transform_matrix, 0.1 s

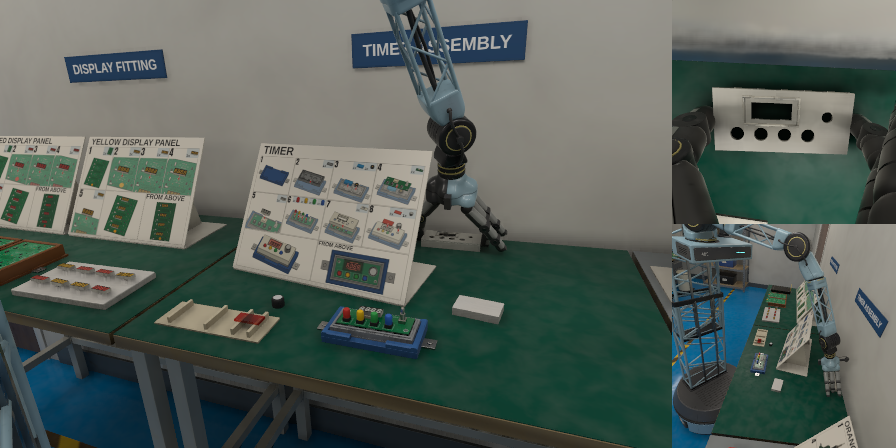R 827 305 804, 22 18 -96, 62 -78 0, 134, tips 0 -81 177, 30 112 167, 0 77 179, -30 114 165. Base. Camera 86 -453 1216, 46 82 -34, 86 -50 -5
matrix: 0.752 0.620 0.224 0.827 0.594 -0.784 0.178 0.305 0.286 0.000 -0.958 0.804; gripper: 0.134; thumb: 0.000 -0.081 0.177; index: 0.030 0.112 0.167; middle: 0.000 0.077 0.179; ring: -0.030 0.114 0.165
base: 0.000 0.000 0.000

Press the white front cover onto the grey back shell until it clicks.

matrix: 0.752 0.620 0.225 0.827 0.594 -0.785 0.177 0.304 0.286 0.001 -0.958 0.806; gripper: 0.120; thumb: 0.000 -0.075 0.178; index: 0.030 0.112 0.168; middle: 0.000 0.069 0.180; ring: -0.030 0.106 0.170
